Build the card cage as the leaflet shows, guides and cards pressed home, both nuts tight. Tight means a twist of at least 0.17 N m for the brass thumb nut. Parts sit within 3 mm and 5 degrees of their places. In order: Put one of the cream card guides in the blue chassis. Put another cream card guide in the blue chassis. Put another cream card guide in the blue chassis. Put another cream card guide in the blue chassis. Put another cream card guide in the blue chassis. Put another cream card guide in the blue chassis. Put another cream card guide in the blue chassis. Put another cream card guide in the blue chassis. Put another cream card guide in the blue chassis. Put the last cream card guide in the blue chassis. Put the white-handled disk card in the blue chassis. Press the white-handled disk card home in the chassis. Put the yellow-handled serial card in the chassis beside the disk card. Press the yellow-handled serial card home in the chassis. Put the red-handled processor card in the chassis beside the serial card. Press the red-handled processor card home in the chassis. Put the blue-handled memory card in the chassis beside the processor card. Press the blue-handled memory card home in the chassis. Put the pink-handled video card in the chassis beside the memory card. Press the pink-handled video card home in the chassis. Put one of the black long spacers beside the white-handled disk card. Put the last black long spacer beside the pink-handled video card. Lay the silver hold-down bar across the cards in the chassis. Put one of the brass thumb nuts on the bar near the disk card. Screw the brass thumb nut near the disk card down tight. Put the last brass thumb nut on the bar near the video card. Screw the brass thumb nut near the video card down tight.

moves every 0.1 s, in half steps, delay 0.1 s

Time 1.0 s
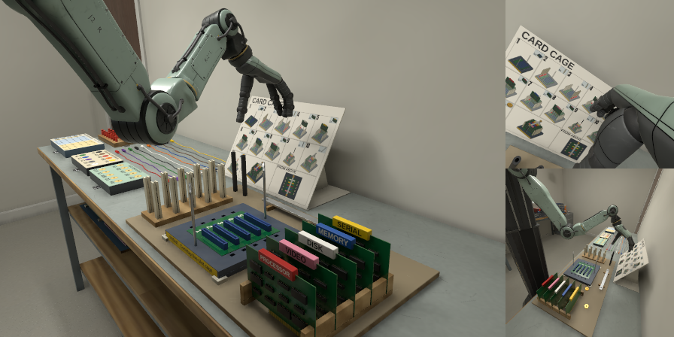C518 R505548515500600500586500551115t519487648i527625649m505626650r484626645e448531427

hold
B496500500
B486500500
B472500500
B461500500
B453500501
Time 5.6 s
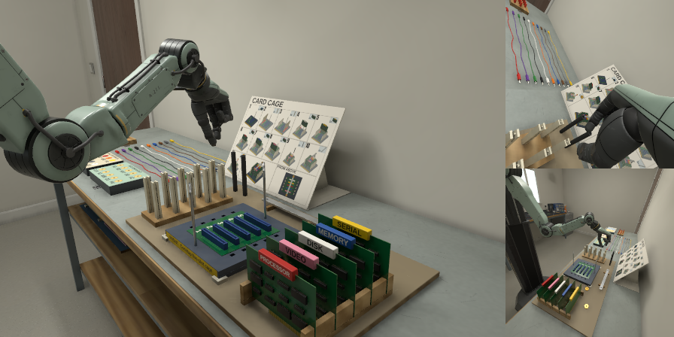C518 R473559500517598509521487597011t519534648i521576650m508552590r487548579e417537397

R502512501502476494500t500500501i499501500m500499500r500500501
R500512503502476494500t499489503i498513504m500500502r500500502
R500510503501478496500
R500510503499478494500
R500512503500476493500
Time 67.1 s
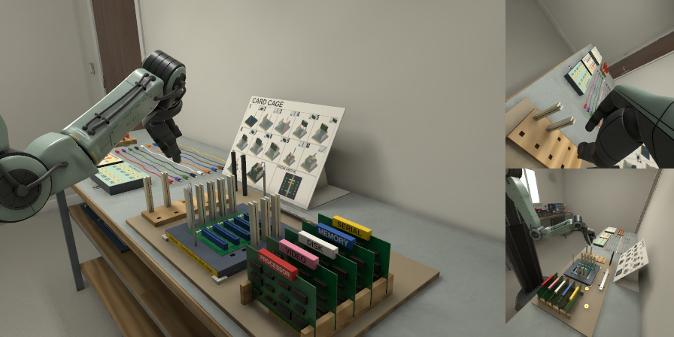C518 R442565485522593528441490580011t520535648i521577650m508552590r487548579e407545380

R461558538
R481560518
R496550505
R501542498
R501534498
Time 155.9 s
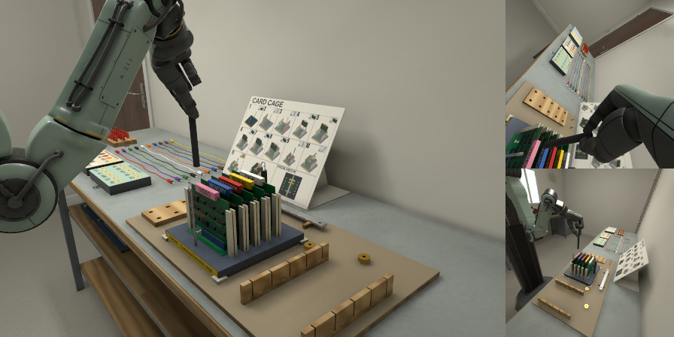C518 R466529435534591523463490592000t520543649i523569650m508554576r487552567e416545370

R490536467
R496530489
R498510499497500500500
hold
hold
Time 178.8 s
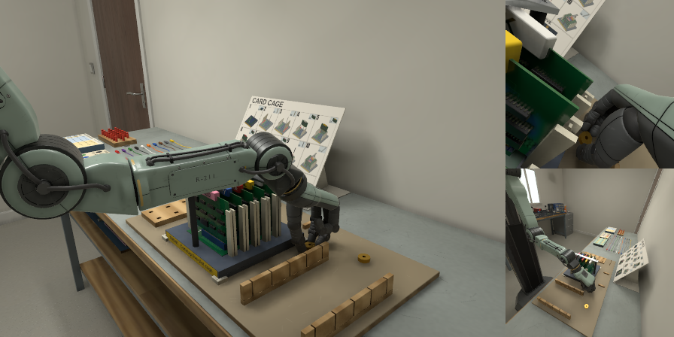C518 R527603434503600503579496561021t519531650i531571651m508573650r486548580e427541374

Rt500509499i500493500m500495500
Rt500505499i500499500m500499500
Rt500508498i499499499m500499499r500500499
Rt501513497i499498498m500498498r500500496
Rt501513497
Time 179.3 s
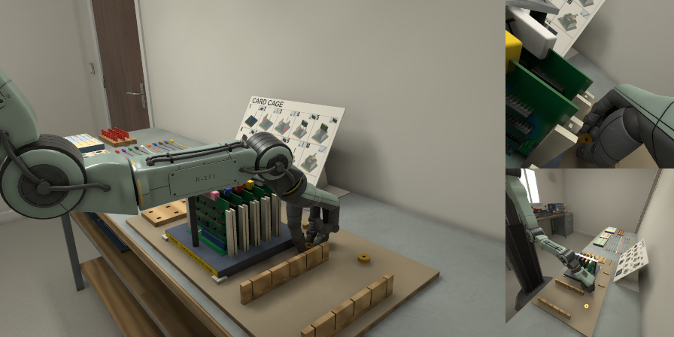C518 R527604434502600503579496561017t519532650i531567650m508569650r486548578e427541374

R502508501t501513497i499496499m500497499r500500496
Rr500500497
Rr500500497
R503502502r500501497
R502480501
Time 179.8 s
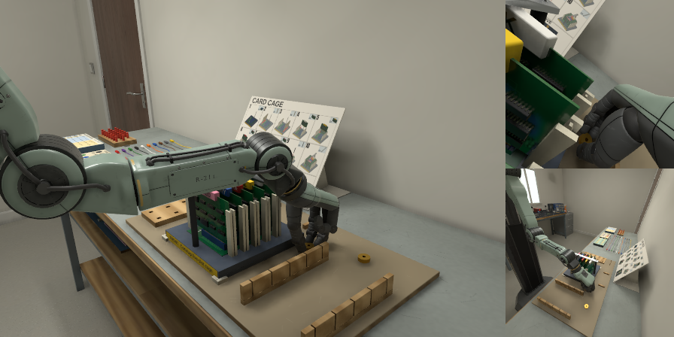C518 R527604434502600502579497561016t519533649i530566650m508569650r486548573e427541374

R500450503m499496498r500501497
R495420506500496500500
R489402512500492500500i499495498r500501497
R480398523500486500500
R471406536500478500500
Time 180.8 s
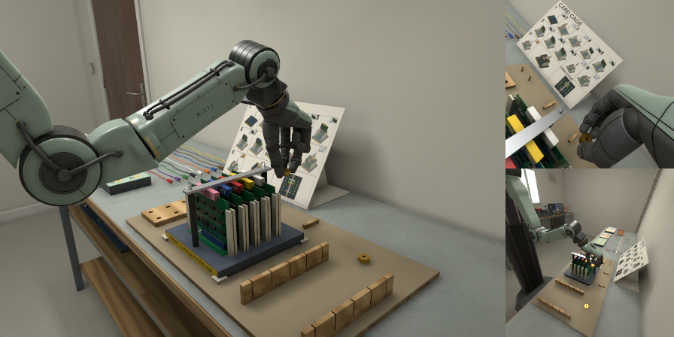C518 R512561452503600503550496587015t519534649i531567650m508570650r486551568e431537381

R446452565500460503500
R465492544502474501500
R483530522502486501500
R492530507
R499510502
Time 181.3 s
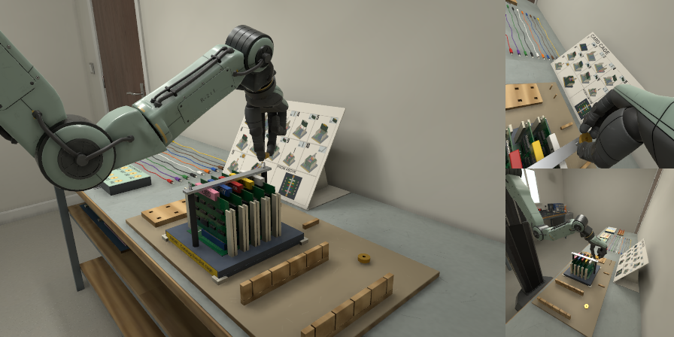C518 R504560462502600504530496595015t519534649i531567650m508570650r486551568e432536385

hold
hold
R499502502
R500504503
R500506500
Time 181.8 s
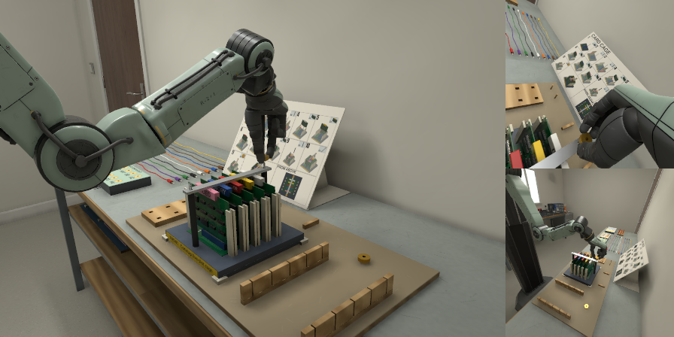C518 R504561462501600504530496595015t519534649i531567650m508570650r486551568e432536385

R500508500
R500510500
R500508500
hold
R500502500
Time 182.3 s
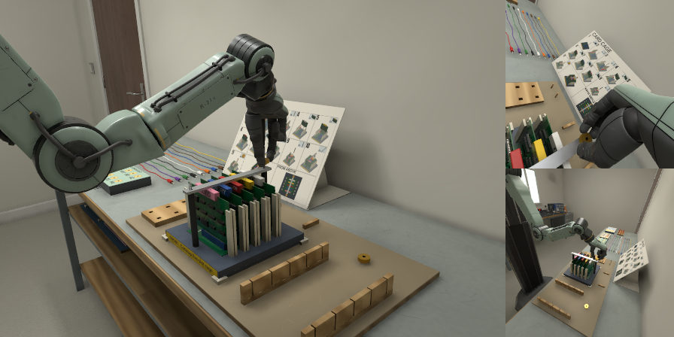C518 R504563462502600504530496595015t519534649i531567650m508570650r486551568e432536384

hold
hold
R498506499
R498510499
R500508500
hold
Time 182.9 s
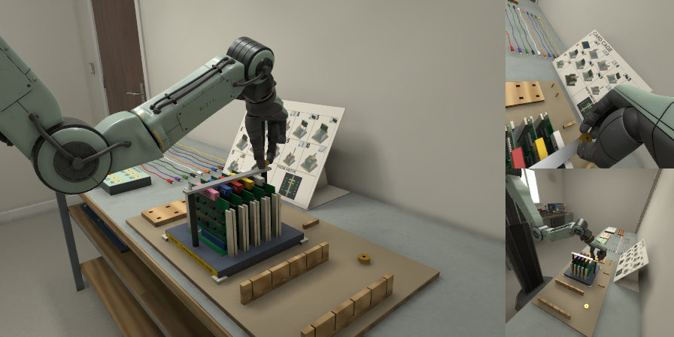C518 R504564462502600504530496595015t519534649i531567650m508570650r486551568e432536384

hold
Rt500505499i500497499m500498499
Rt500499500i500499500m500499500
Ri500501500m500501500
hold
Rt500499500i500502500m500501500
Rm500502500
Rt500495500i499506500m500506500r500500501
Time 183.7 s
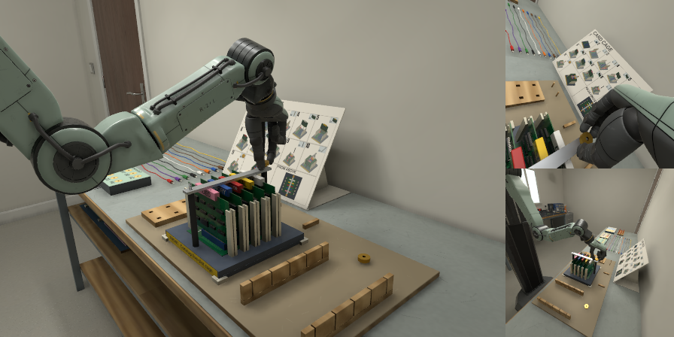C518 R504564462501600504530496595019t519532649i531569650m508571650r486551568e431536384

Rt500494500i500511500m500511500r500498505
Rt500492500i500515500m500512500r500499506
Rt500494500i500513500m500510500r500499506
Rt500497500r500499506
Rt501500500r500499505
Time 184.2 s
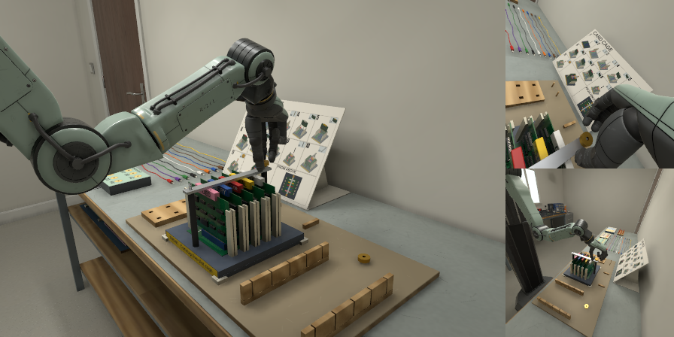C518 R504564462501600504530496595044t519523649i530586650m508586650r486549576e431536384

Rt501502500r500499504
hold
R500498503
R504496508
R506496512
R505498514
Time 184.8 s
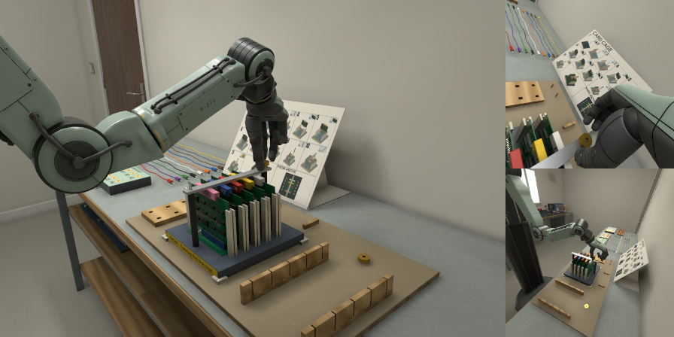C518 R505564464501600504530496595043t520525649i530587650m508587650r486548579e432536385

R503500512
Rt500502499
Rt500505499
Rt500506499
Rt500507499
R496500505t500508499
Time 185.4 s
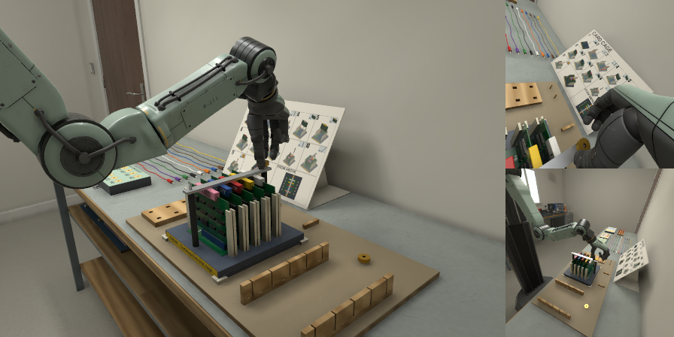C518 R505564465501600504530496595047t519521649i530587650m508587650r486548579e433535386

R489500512
R486500522t501509499
R490500530t502510499
R500500530t502512499
R512500527t500513499
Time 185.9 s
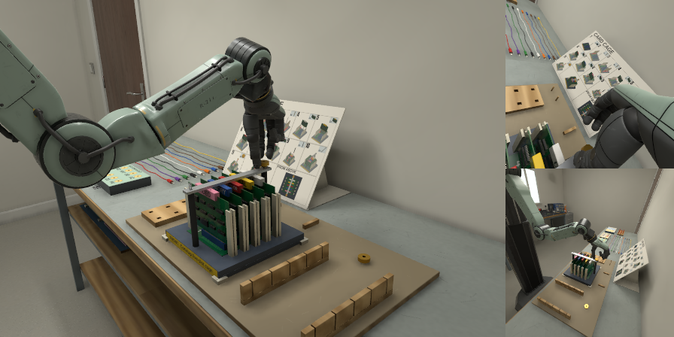C518 R502564468501600504530496595047t520520649i530587650m508587650r486548579e432535387

R523500520t498510499
R528498509t496505499
R525498496t498497500
R521500488t499493501
R516500482t500493501
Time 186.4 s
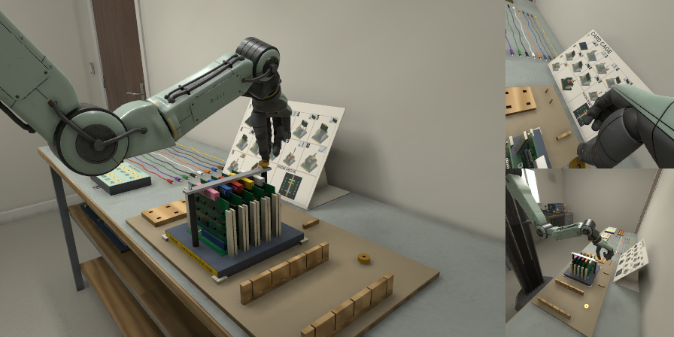C518 R508564472501600504530496595035t519533648i530587650m508587650r486548579e436532390

R508502476t500492501
R499502472t499490501
R487502470t500488502
R478502476t501486502
R470504487t503487502
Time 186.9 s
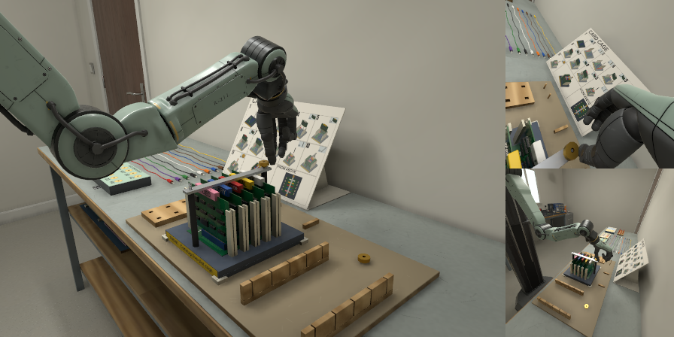C518 R510564467502600504530495595037t516531648i530587650m508587650r486548579e436533387

R469504502t505492501
R473502512t504498500
R481502518t503502500
R492500524t501505499
R501498526t499507499
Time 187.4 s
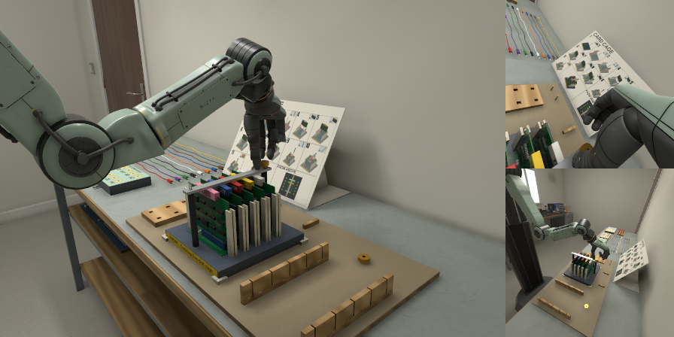C518 R503564468502600504530496595050t521518650i530587650m508587650r486548579e432535387

R512498524t498509499
R520500517t497509499
R528500509t495509499
R531500498t493507499
R531500486t490504499
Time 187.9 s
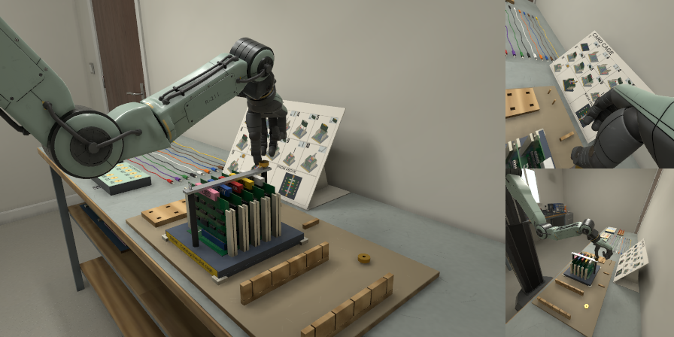C518 R505564473501600504531496595041t526526649i530587650m508587650r486548579e435533390

R522500477t492499500
R510502473t494496500
R498500473t498495501
R488500476t501493501
R480500483t503494501
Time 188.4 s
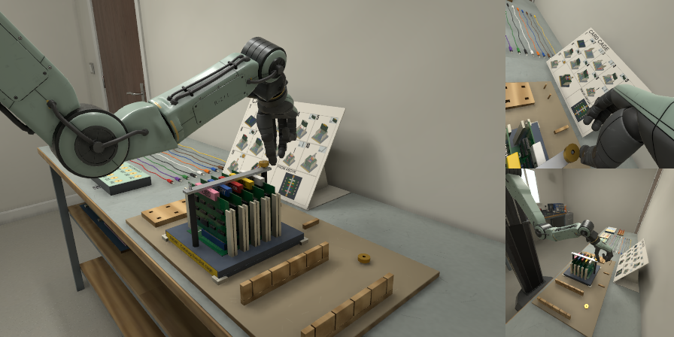C518 R510564467502600504530495595038t514530648i530587650m508587650r486548579e436533387

R474502491t505494501
R472502501t507495501
R473502512t508498501
R479502522t508501500
R488500529t506504500
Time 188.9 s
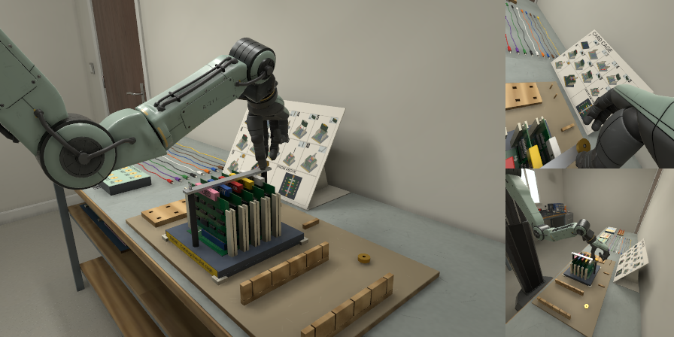C518 R504564466502600504530495595048t517520649i530587650m508587650r486548579e432535386

R500500530t504507500
R514498525t501507500
R520498517t499507499
R526498509t496506499
R527500498t494503499
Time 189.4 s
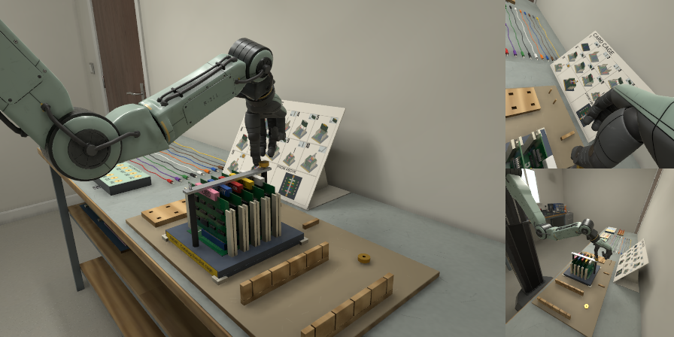C518 R504564473501600504530496595042t526526649i530587650m508587650r486548579e434533390

R527502488t493500500
R521500478t492497500
R512502471t493494501
R500502470t494492501
R488502473t497489501
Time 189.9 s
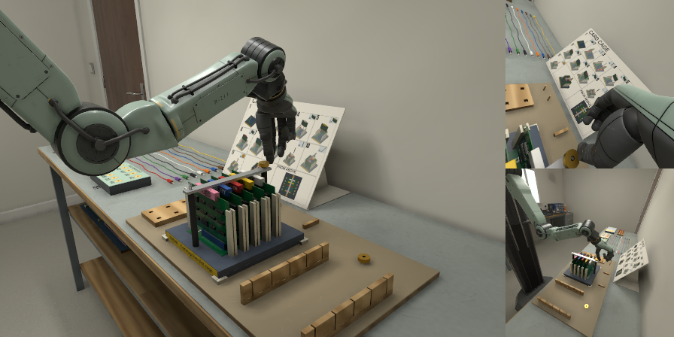C518 R510564469502600504530495595034t517534647i530587650m508587650r486548579e437532388

R477502480t500489501
R473502490t503491501
R477502498t505494501
R487502500t507498501
Rt505501501
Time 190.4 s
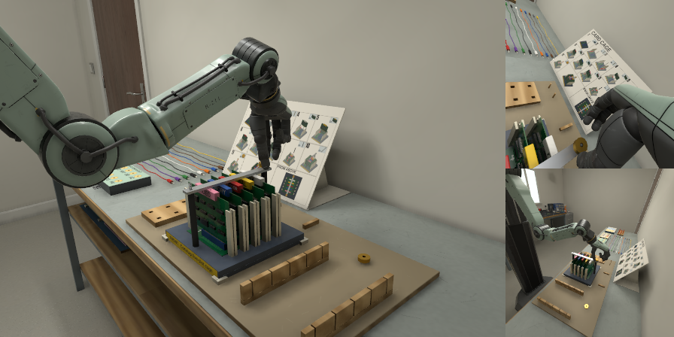C518 R506564465502600504530495595047t515520649i530587650m508587650r486548579e433535386

R500500500t504503501
Rt503505500
R495500504t503506500
R486500512t502506499
R484500521t502507499
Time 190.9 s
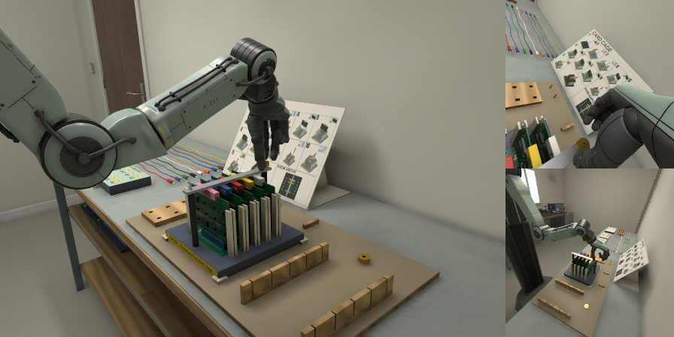C518 R505564466501600504530496595048t519520650i530587650m508587650r486548579e432535386

R490500527t502508499
R500500530t501509499
R512498527t500510499
R521500518t498508499
R527500510t496506499
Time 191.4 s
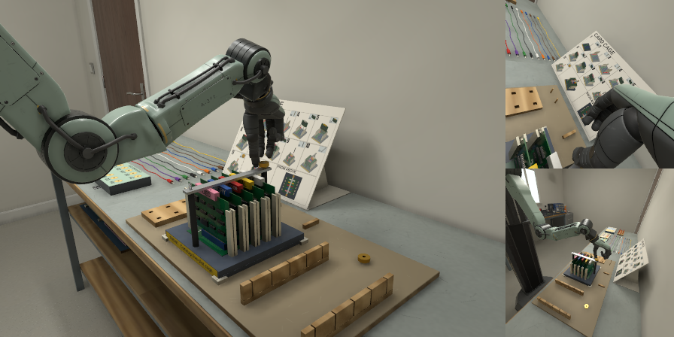C518 R504564472501600504530496595040t524527649i530587650m508587650r486548579e434533390

R528500499t495502499
R524500488t495499500
R517498480t497496500
R509500474t497494501
R498502473t499492501
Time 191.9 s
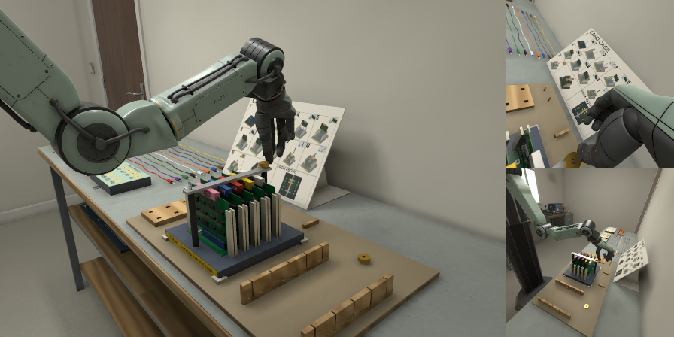C518 R510564470502600504530495595034t519534647i530587650m508587650r486548579e437532389

R488502473t500490502
R480502480t502488502
R472502491t504489502
R469502502
R470500513t506498500
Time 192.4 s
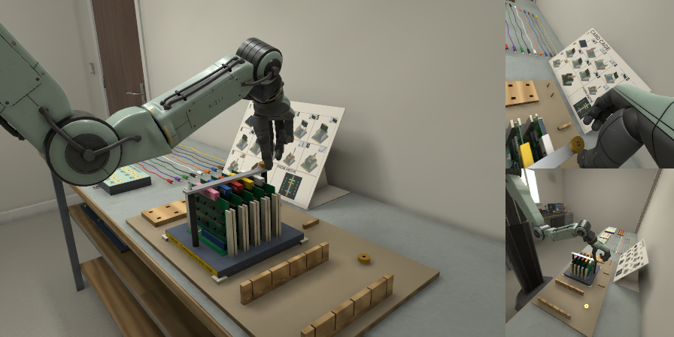C518 R507564465502600504530495595046t515522649i530587650m508587650r486548579e434535386

R482500521t504501500
R492500527t503504499
R501500526t501505499
R512498524t500507499
R520500517t498507499
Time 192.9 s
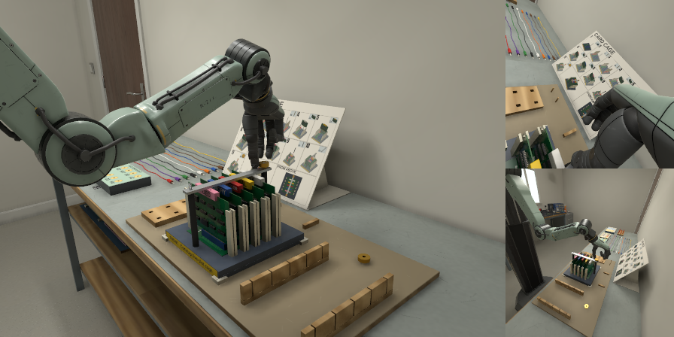C518 R503564471501600504530496595047t523521649i530587650m508587650r486548579e433534389

R526500509t496506500
R530500497t493506500
R530500487t491504500
R522500477t491499500
R512502471t493496500
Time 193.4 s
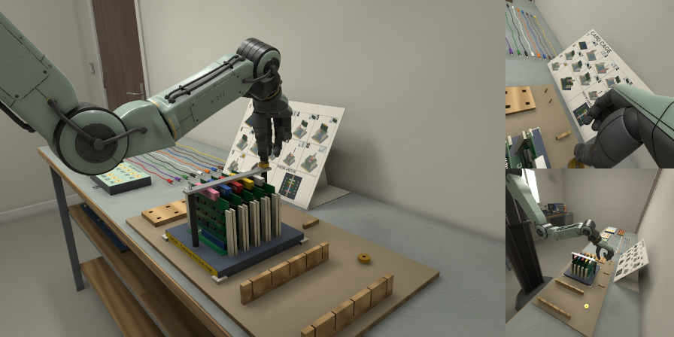C518 R508564472501600504530496595036t523532648i530587650m508587650r486548579e437532390

R499502472t495493501
R488502473t498491501
R478502479t500490501
R474502488t503491501
R476502495t506493501
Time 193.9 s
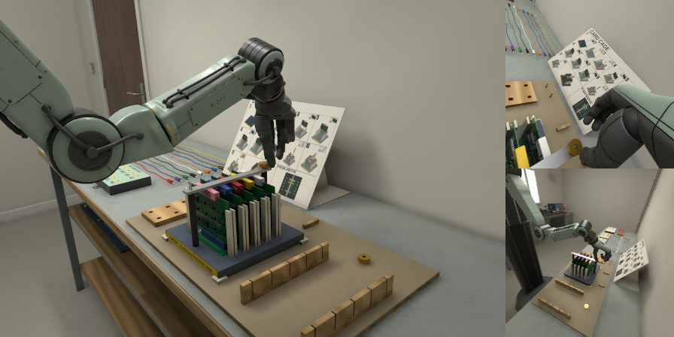C518 R508564466502600504530495595040t512528648i530587650m508587650r486548579e435534387

Rt508497501
Rt507500501
Rt505502500
Rt503504500
R495500504t502505500
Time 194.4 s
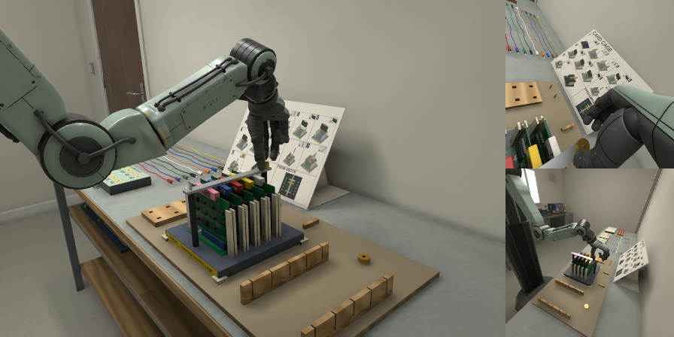C518 R505564465502600504530496595048t520520649i530587650m508587650r486548579e433535386

R486500512t501506500
R484500521t501506499
R490500527t501508499
R500500530t501509499
R512500527t499509499
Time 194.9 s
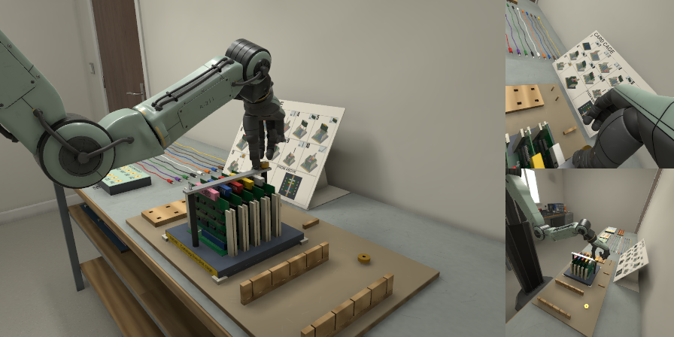C518 R502565469501600504530496595047t522521649i530587650m508587650r486548579e432535387

R521500518t497508499
R527500508
R528498496t495502499
R525500486t495499500
R519500482t496497500
